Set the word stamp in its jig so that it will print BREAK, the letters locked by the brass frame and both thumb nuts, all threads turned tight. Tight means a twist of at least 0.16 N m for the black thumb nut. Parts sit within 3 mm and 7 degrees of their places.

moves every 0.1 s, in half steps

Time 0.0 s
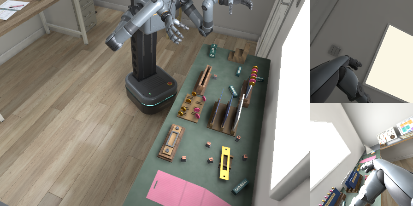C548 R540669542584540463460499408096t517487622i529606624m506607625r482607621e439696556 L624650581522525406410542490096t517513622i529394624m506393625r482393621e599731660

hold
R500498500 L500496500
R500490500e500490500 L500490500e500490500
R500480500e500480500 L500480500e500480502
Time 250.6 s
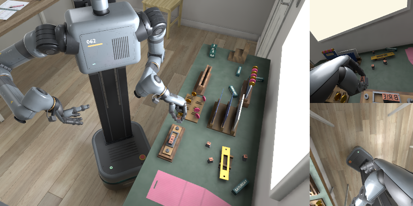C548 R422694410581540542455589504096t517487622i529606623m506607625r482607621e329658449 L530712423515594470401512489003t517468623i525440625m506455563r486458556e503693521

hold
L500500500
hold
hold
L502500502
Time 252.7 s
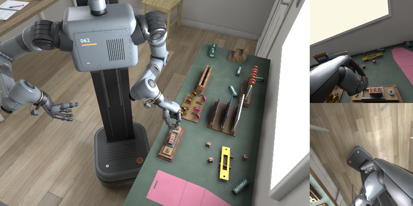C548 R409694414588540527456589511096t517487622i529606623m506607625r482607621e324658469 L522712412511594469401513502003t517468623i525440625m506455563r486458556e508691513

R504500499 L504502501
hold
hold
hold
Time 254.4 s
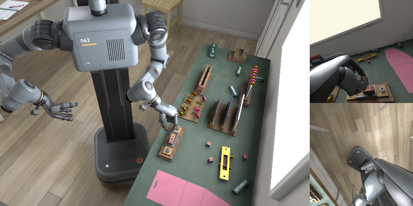C548 R409694414587540528456589511096t517487622i529606623m506607625r482607621e325658468 L518712408509594468401512507003t517468623i525440625m506455563r486458556e507693510

L500500502 B500500539
B500500551
R504500499 B500500551
B500500540
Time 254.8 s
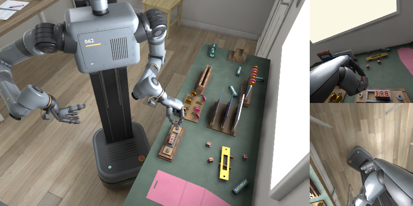C548 R420694411583540539455589505096t517487622i529606623m506607625r482607621e328658453 L528712419514594469401512494003t517468623i525440625m506455563r486458556e503693519

B500500522
hold
R496500501 L498498498
hold
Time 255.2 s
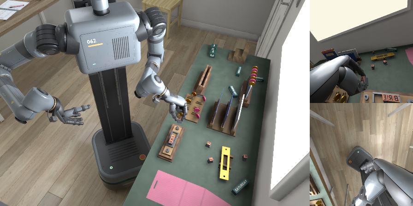C548 R422694410581540543455589503096t517487622i529606623m506607625r482607621e329658448 L531712423515594470401512490003t517468623i525440625m506455563r486458556e502693521

hold
hold
hold
hold
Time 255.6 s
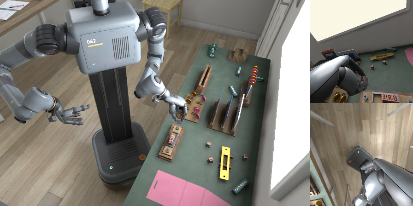C548 R422694410581540542455589504096t517487622i529606623m506607625r482607621e329658449 L530712422515594470401512490003t517468623i525440625m506455563r486458556e502693521

L506498509500498500500
L513496520502494502500
L516500525502492500500
L516504523500492498500
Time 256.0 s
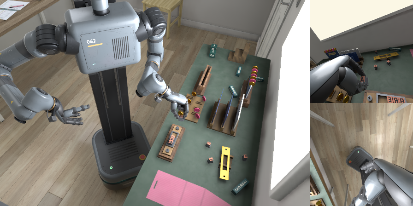C548 R422694410581540542455589504096t517487622i529606623m506607625r482607621e329658449 L533712427516594471402512486003t517468623i525440625m506455563r486458556e501692523

L509502514
hold
hold
hold
B500500495
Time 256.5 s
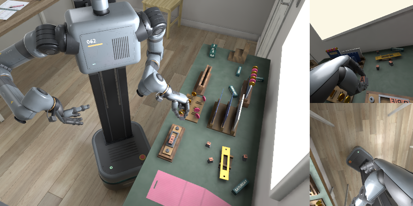C548 R422694410581540542455589504096t517487622i529606623m506607625r482607621e329658449 L534712428517594471402513484003t517468623i525440625m506455563r486458556e501691525

B500500480
B500500461
R498500500 L498500498 B500500449
R496500501 B500500449
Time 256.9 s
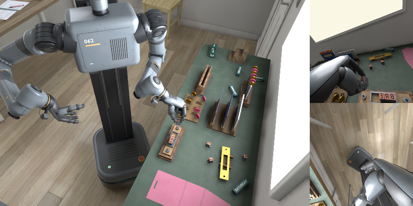C548 R415694412585540534455589508096t517487622i529606623m506607625r482607621e326658460 L528712419514594470401513494003t517468623i525440625m506455563r486458556e505691518

B500500460
B500500478
hold
R504500499 L502500502
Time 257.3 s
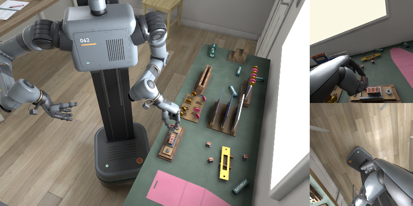C548 R409694415588540527456589512096t517487622i529606623m506607625r482607621e324658470 L522712412511594469401513502003t517468623i525440625m506455563r486458556e507691513

hold
hold
hold
hold
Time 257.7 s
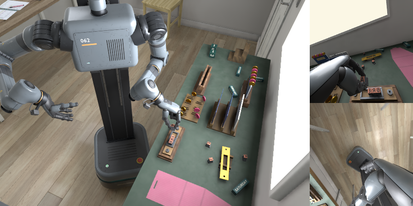C548 R409694414588540528456589511096t517487622i529606623m506607625r482607621e324658469 L522712412511594469401513502003t517468623i525440625m506455563r486458556e507691513

L500500498
L492498492500504502500
L484496483502506502500
L481500480500508500500
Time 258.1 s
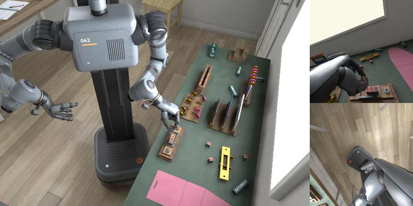C548 R409694414588540528456589511096t517487622i529606623m506607625r482607621e324658469 L520711410510595469401512505003t517468623i525440625m506455563r486458556e507692511

L483502479498508500500
L489502488
hold
hold
hold
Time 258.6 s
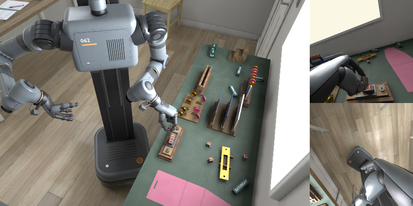C548 R409694414588540528456589511096t517487622i529606623m506607625r482607621e324658469 L518712408509594468401512508003t517468623i525440625m506455563r486458556e507693509

B500500505
B500500520
B500500539
B500500551
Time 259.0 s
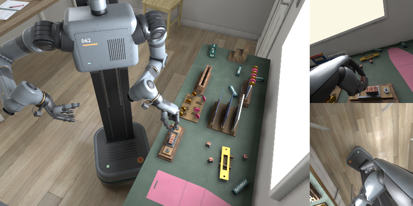C548 R413694413586540532456589509096t517487622i529606623m506607625r482607621e326658462 L522712412511594469401512502003t517468623i525440625m506455563r486458556e505693513

R504500499 L504500501 B500500551
L502500502 B500500540
B500500522
L498500498
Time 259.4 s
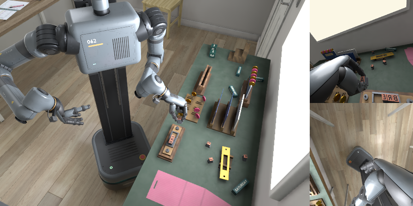C548 R423694410581540543455589503096t517487622i529606623m506607625r482607621e329658448 L531712423514594470401512490003t517468623i525440625m506455563r486458556e501693521

R496500501
hold
L500500500
hold
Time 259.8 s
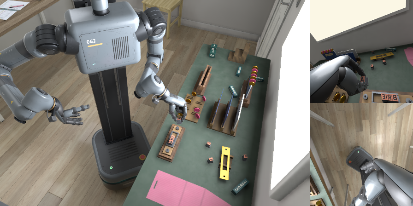C548 R422694410581540542455589504096t517487622i529606623m506607625r482607621e329658449 L530712422514594470401512490003t517468623i525440625m506455563r486458556e501693521

hold
L500500502
L506498509500496500500
L513496520502494500500
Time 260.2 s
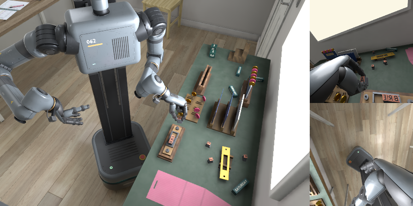C548 R422694410581540542455589504096t517487622i529606623m506607625r482607621e329658449 L531712423515594470401512489003t517468623i525440625m506455563r486458556e501693521

L516498525502494500500
L516502523500492498500
L509502514
hold
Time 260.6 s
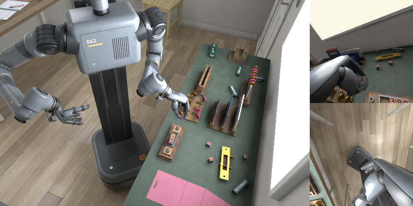C548 R422694410581540542455589504096t517487622i529606623m506607625r482607621e329658449 L534712428517594471402513485003t517468623i525440625m506455563r486458556e500691524

hold
hold
B500500495
B500500481
L500500498 B500500462
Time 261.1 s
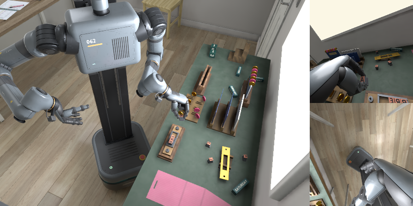C548 R421694410582540541455589504096t517487622i529606623m506607625r482607621e328658451 L533712426516594471402513487003t517468623i525440625m506455563r486458556e501691523

R498500500 B500500449
R496500501 B500500448
L498500500 B500500460
B500500479
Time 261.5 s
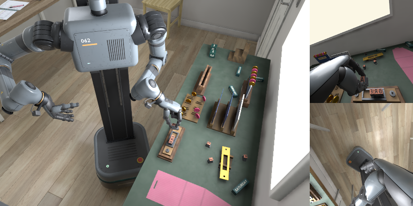C548 R409694414587540528456589511096t517487622i529606623m506607625r482607621e325658468 L523712413512594469401513501003t517468623i525440625m506455563r486458556e506691514

R504500499 L502500502
hold
hold
hold
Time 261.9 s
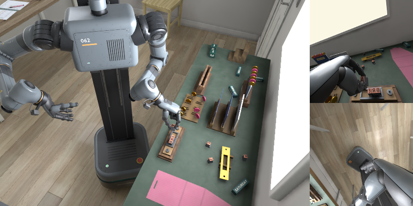C548 R409694414588540528456589511096t517487622i529606623m506607625r482607621e324658469 L522712412511594469401513502003t517468623i525440625m506455563r486458556e506691513

hold
hold
hold
L492498492500504502500
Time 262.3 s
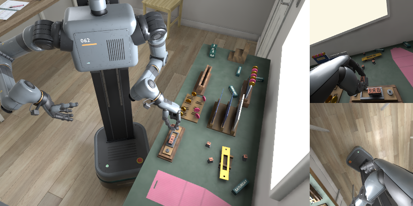C548 R409694414587540528456589511096t517487622i529606623m506607625r482607621e325658469 L522712412512594469401513502003t517468623i525440625m506455563r486458556e506691514

L483496481502506502500
L481500478500508500500
L481502480498508500500
L489502488
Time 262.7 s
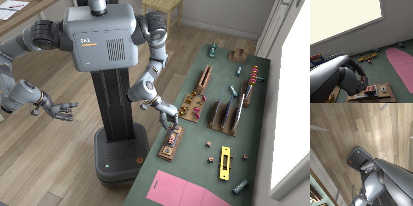C548 R409694414587540528456589511096t517487622i529606623m506607625r482607621e325658469 L518712408509594468401512507003t517468623i525440625m506455563r486458556e506693510

hold
hold
B500500501
B500500511
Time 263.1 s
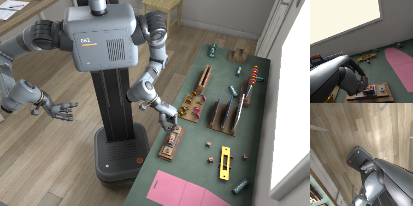C548 R409694414587540528456589511096t517487622i529606623m506607625r482607621e325658469 L518712408509594468401512507003t517468623i525440625m506455563r486458556e506693509

B500500529
R502500500 L502500502 B500500546
B500500553
B500500547
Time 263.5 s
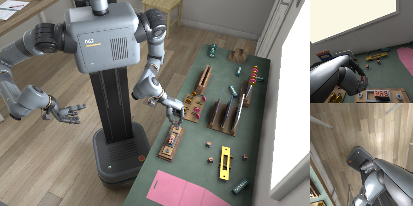C548 R420694411583540539455589505096t517487622i529606623m506607625r482607621e327658455 L528712419513594470401512494003t517468623i525440625m506455563r486458556e503693517

B500500532
hold
R496500501 L496500499
hold
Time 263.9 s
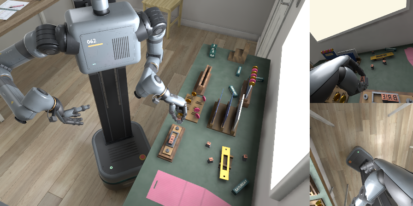C548 R422694410581540543455589503096t517487622i529606623m506607625r482607621e329658448 L530712422514594470401512490003t517468623i525440625m506455563r486458556e500693521

hold
hold
hold
hold
L500500502
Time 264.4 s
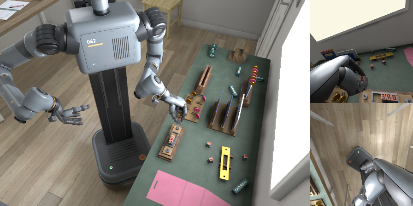C548 R422694410581540542455589504096t517487622i529606623m506607625r482607621e329658449 L530712422514594470401512490003t517468623i525440625m506455563r486458556e501693520

L507498511500496500500
L513496520502494500500
L516498523502492500500
L516502523500492498500
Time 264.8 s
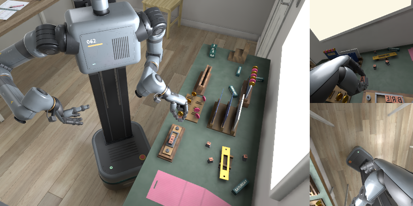C548 R422694410581540542455589504096t517487622i529606623m506607625r482607621e329658449 L532711425516595471402512487003t517468623i525440625m506455563r486458556e500692522

L509502514
L503502505
hold
L500500500
B500500498
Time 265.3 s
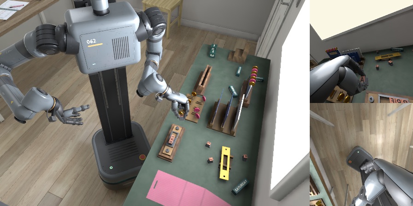C548 R422694410581540542455589504096t517487622i529606623m506607625r482607621e329658449 L534712427517594471402513485003t517468623i525440625m506455563r486458556e500691524

B500500488
B500500471
R498500500 B500500454
L498498498 B500500447
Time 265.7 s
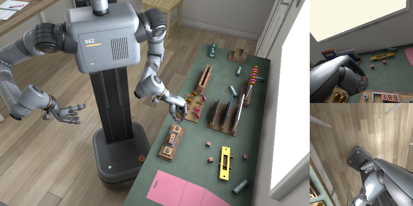C548 R416694412584540536455589507096t517487622i529606623m506607625r482607621e327658457 L529712421514594470401513492003t517468623i525440625m506455563r486458556e502691520

B500500452
B500500468
B500500488
R504500499 L504502501
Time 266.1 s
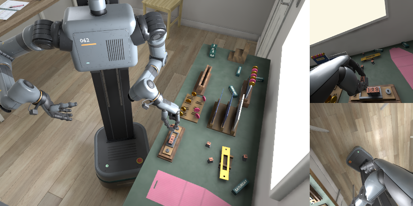C548 R408694415588540527456589512096t517487622i529606623m506607625r482607621e324658470 L521712411511594469401513503003t517468623i525440625m506455563r486458556e506692513

hold
hold
hold
hold
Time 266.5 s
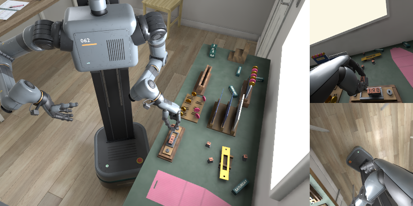C548 R409694414588540528456589511096t517487622i529606623m506607625r482607621e324658469 L522712412511594469401513502003t517468623i525440625m506455563r486458556e506691513

hold
L500500498
L492498492500504500500
L484496483502506502500
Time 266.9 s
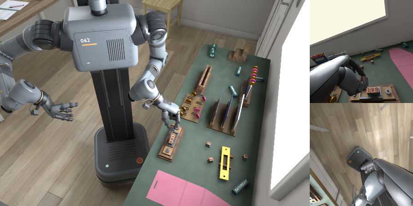C548 R409694414588540528456589511096t517487622i529606623m506607625r482607621e324658469 L521712411511594469401513504003t517468623i525440625m506455563r486458556e506692513

L481500480500508502500
L481504480498508500500
L489502488
hold
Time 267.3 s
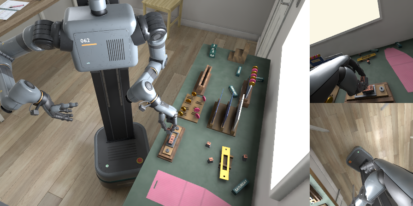C548 R409694414588540527456589511096t517487622i529606623m506607625r482607621e324658469 L518712407509594468401512508003t517468623i525440625m506455563r486458556e505693510

hold
B500500502
B500500512
B500500529
R502500500 B500500546
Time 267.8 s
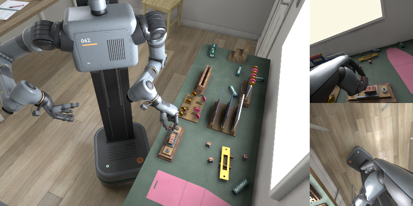C548 R411694413587540531456589510096t517487622i529606623m506607625r482607621e325658465 L520712410510594468401512504003t517468623i525440625m506455563r486458556e504693512

L502500502 B500500552
B500500547
B500500531
B500500512
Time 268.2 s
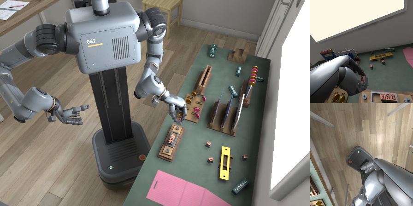C548 R422694410581540542455589504096t517487622i529606623m506607625r482607621e329658449 L530712422514594470401512491003t517468623i525440625m506455563r486458556e500693521

L498500498
hold
hold
hold
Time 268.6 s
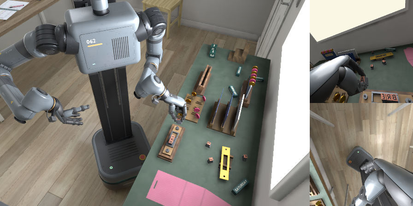C548 R422694410581540542455589504096t517487622i529606623m506607625r482607621e329658449 L530712422515594470401512491003t517468623i525440625m506455563r486458556e500693521

hold
hold
L507498511500496500500
L513496520502494500500
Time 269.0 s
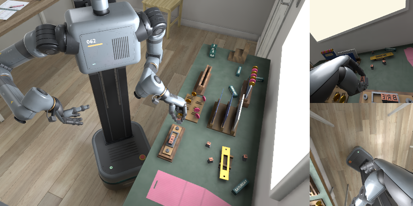C548 R422694410582540542455589504096t517487622i529606623m506607625r482607621e329658449 L531712423515594470401512490003t517468623i525440625m506455563r486458556e500693521

L516498525500492500500
L516502523500492500500
L509502514
hold
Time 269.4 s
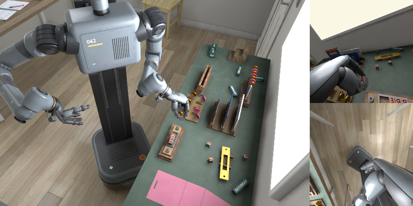C548 R422694410581540542455589504096t517487622i529606623m506607625r482607621e329658449 L534712427516594471402512485003t517468623i525440625m506455563r486458556e499691524

L500500500500500498500
hold
hold
B500500498
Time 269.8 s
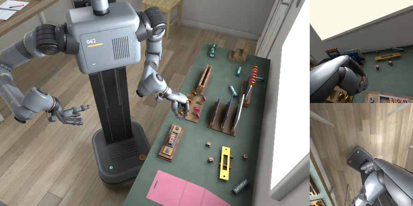C548 R422694410581540542455589504096t517487622i529606623m506607625r482607621e329658449 L534712427517594471402513485003t517468623i525440625m506455563r486458556e499691524

B500500489
B500500471
R498500500 B500500454
L498500498 B500500447
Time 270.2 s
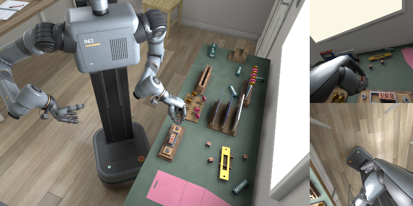C548 R415694412585540534455589508096t517487622i529606623m506607625r482607621e327658457 L528712418514594470401513495003t517468623i525440625m506455563r486458556e502691520

B500500453
B500500469
L502500502 B500500488
R504500499 L504500501
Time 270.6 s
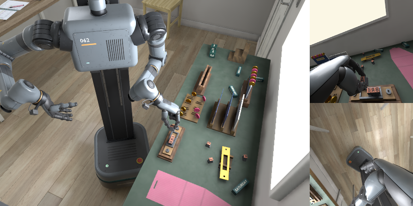C548 R409694415588540527456589512096t517487622i529606623m506607625r482607621e324658470 L522712412512594469401513503003t517468623i525440625m506455563r486458556e505691513

hold
hold
hold
hold
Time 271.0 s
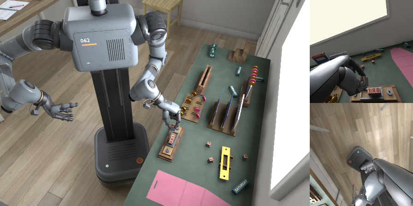C548 R409694414588540528456589511096t517487622i529606623m506607625r482607621e324658469 L522712412512594469401513502003t517468623i525440625m506455563r486458556e505691514

hold
L500500498
L492498492500504502500
L484496483502506502500
L481498480500508500500
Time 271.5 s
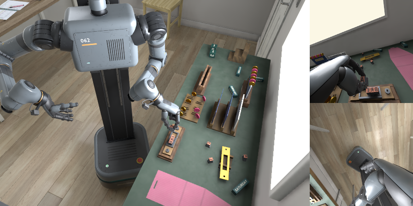C548 R409694414588540528456589511096t517487622i529606623m506607625r482607621e324658469 L521711410510595469401512505003t517468623i525440625m506455563r486458556e505692512

L481502480498508500500
L489502488
L497502497
hold
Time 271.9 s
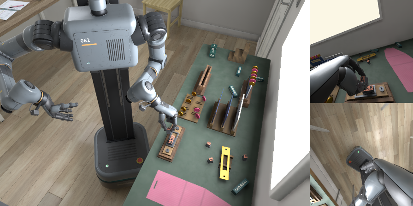C548 R409694414588540527456589511096t517487622i529606623m506607625r482607621e324658469 L518712407509594468401512508003t517468623i525440625m506455563r486458556e505693510

hold
B500500502
B500500511
B500500529
R502500500 L502500502 B500500546
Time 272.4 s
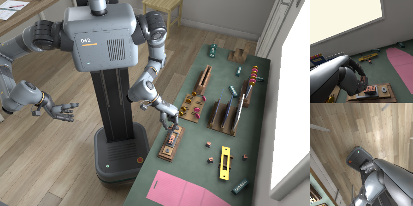C548 R411694413587540530456589510096t517487622i529606623m506607625r482607621e325658465 L520712410510594468401512504003t517468623i525440625m506455563r486458556e504693512

B500500553
B500500547
B500500533
B500500514
